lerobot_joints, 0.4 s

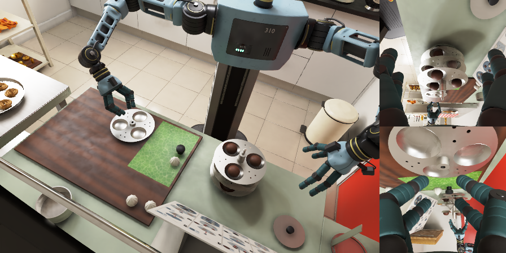R joints 74 112 -98 101 -38 61 -5, 344 -450 93, 36 61 -71, -86 50 0, 34, tips 18 -25 131, 19 25 131, -19 25 131, -19 -25 131. L joints 109 34 -115 66 -47 79 9, 565 170 190, -10 -37 -93, 97 -26 0, 112, tips 19 66 131, 19 -66 131, -19 -66 131, -19 66 131. Torso joints 663. Base. Camera 973 -187 776, -65 -1 -76, -12 99 9
{"right_j1.pos": 74.0, "right_j2.pos": 112.2, "right_j3.pos": -97.6, "right_j4.pos": 101.3, "right_j5.pos": -38.1, "right_j6.pos": 60.9, "right_j7.pos": -4.8, "right_grip.pos": 31, "right_thumb_x.pos": 18.3, "right_thumb_y.pos": -25.3, "right_thumb_z.pos": 131.0, "right_index_x.pos": 18.6, "right_index_y.pos": 25.1, "right_index_z.pos": 131.1, "right_middle_x.pos": -18.6, "right_middle_y.pos": 25.1, "right_middle_z.pos": 131.2, "right_ring_x.pos": -18.6, "right_ring_y.pos": -25.0, "right_ring_z.pos": 131.2, "left_j1.pos": 109.0, "left_j2.pos": 33.8, "left_j3.pos": -115.4, "left_j4.pos": 65.6, "left_j5.pos": -47.4, "left_j6.pos": 79.4, "left_j7.pos": 9.0, "left_grip.pos": 100, "left_thumb_x.pos": 18.6, "left_thumb_y.pos": 66.1, "left_thumb_z.pos": 131.0, "left_index_x.pos": 18.6, "left_index_y.pos": -66.1, "left_index_z.pos": 131.0, "left_middle_x.pos": -18.6, "left_middle_y.pos": -66.1, "left_middle_z.pos": 131.0, "left_ring_x.pos": -18.6, "left_ring_y.pos": 66.1, "left_ring_z.pos": 131.0, "t1.pos": 662.7, "forward.pos": 0.0, "left.pos": 0.0, "turn_left.pos": 0.0}

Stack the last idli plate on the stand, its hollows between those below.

{"right_j1.pos": 72.5, "right_j2.pos": 107.5, "right_j3.pos": -101.6, "right_j4.pos": 102.4, "right_j5.pos": -37.4, "right_j6.pos": 53.2, "right_j7.pos": -5.8, "right_grip.pos": 31, "right_thumb_x.pos": 18.3, "right_thumb_y.pos": -25.3, "right_thumb_z.pos": 130.9, "right_index_x.pos": 18.6, "right_index_y.pos": 25.2, "right_index_z.pos": 131.1, "right_middle_x.pos": -18.6, "right_middle_y.pos": 25.1, "right_middle_z.pos": 131.4, "right_ring_x.pos": -18.6, "right_ring_y.pos": -25.1, "right_ring_z.pos": 131.2, "left_j1.pos": 109.0, "left_j2.pos": 33.7, "left_j3.pos": -115.4, "left_j4.pos": 65.6, "left_j5.pos": -47.4, "left_j6.pos": 79.4, "left_j7.pos": 9.0, "left_grip.pos": 100, "left_thumb_x.pos": 18.6, "left_thumb_y.pos": 66.1, "left_thumb_z.pos": 131.0, "left_index_x.pos": 18.6, "left_index_y.pos": -66.1, "left_index_z.pos": 131.0, "left_middle_x.pos": -18.6, "left_middle_y.pos": -66.1, "left_middle_z.pos": 131.0, "left_ring_x.pos": -18.6, "left_ring_y.pos": 66.1, "left_ring_z.pos": 131.0, "t1.pos": 662.7, "forward.pos": -0.2, "left.pos": -0.1, "turn_left.pos": 0.0}
